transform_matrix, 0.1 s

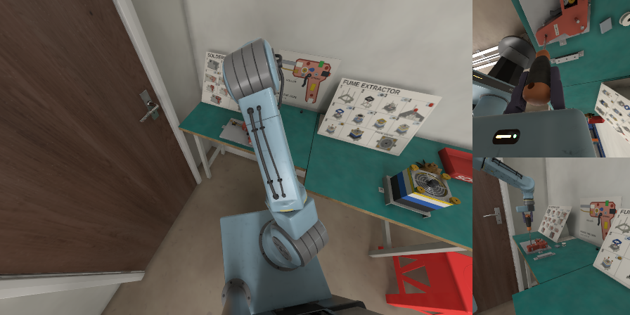R 597 -13 210, -1 0 -100, 81 -59 -1, 33. Head -9 55. Camera 11 174 688, 57 -9 -82, -15 -99 0
matrix: 0.588 0.809 -0.010 0.597 0.809 -0.588 0.000 -0.013 -0.006 -0.008 -1.000 0.210; gripper: 0.033
head: -0.149 0.960

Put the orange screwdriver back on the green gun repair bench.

matrix: 0.507 0.861 -0.039 0.602 0.860 -0.508 -0.033 -0.002 -0.049 -0.017 -0.999 0.227; gripper: 0.000
